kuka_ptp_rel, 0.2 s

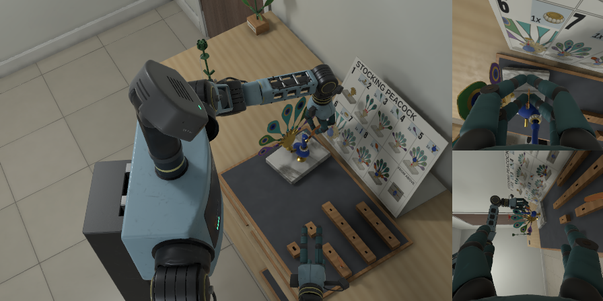R joints 0 29 -47 95 111 -38 76, 327 61 216, 11 97 -20, 4 -21 -98, 112, tips 19 -66 131, 19 66 131, -19 66 131, -19 -66 131. L joints 6 42 4 64 39 -82 113, 374 549 121, -7 4 -100, 67 -74 -8, 0, tips 19 5 131, 19 -9 130, -19 -5 131, -19 9 131. Torso joints 930. Base. Camera 310 -729 1669, -12 61 -78, 99 2 -14

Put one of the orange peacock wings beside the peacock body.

L: PTP_REL {A1 -0.19, A2 -0.01, A3 0.07, A4 0.16, A5 0.02, A6 0.02, A7 0.06}
